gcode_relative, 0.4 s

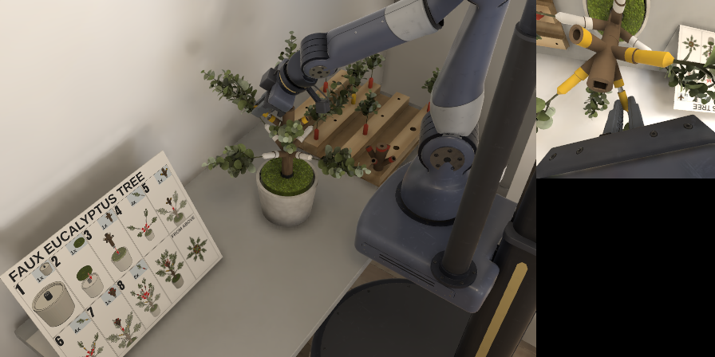R 444 125 323, 60 8 -80, -39 90 -20, 12. Base. Camera -218 965 1173, 43 -56 -71, -80 -60 -1

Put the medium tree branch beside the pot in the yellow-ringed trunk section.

G91 G1 X-5.1 Y-2.8 Z-5.1 A0.0 B0.0 C0.0 S0.1
